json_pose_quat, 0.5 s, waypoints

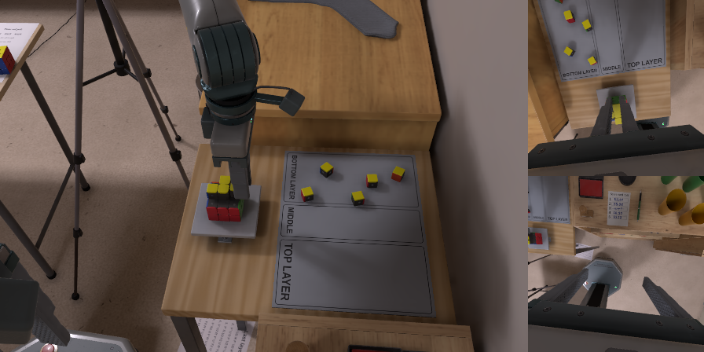R 422 -131 1196, 0 0 -100, 0 -100 0, 128. L 495 301 957, 0 -1 -100, 8 -100 1, 17. Base. Camera 648 -197 1603, -14 62 -77, 98 17 -5
{"right": {"position": [0.422, -0.131, 1.196], "rotation": [0.001, 1.000, 0.000, -0.001], "gripper": 0.128}, "left": {"position": [0.495, 0.301, 0.957], "rotation": [0.003, 0.999, 0.040, -0.002], "gripper": 0.017}, "base": [0.000, 0.000, 0.000]}

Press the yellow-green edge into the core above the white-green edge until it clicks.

{"left": {"position": [0.492, 0.301, 0.946], "gripper": 0.000}}
